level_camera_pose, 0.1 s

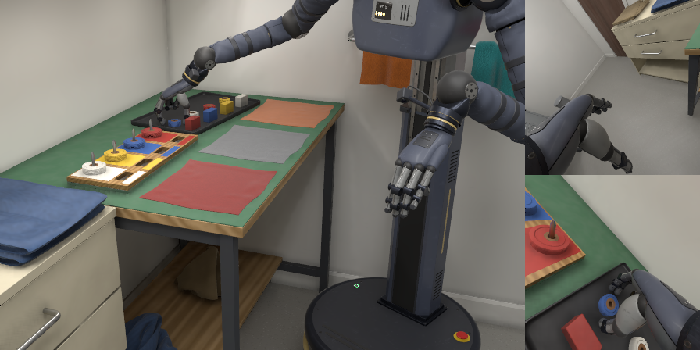R -278 577 1858, 0 100 0, -100 0 7, 54, tips 15 12 125, 23 82 126, 6 81 125, -10 40 66, -21 39 60. L 280 483 1062, 0 100 0, 71 0 70, 96, tips 15 12 123, 21 -106 124, 4 -106 125, -13 -107 122, -28 -104 102. Base. Camera 596, 0 38 93, 100 0 0
R431644715500600500400500507054t500500500i500500500m500500500r500500500l500500500 L570621515500600500571500570096t500500500i500500500m500500500r500500500l500500500 B500500500

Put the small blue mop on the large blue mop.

R431644715500600500400500507045t500505500i500495500m500495500
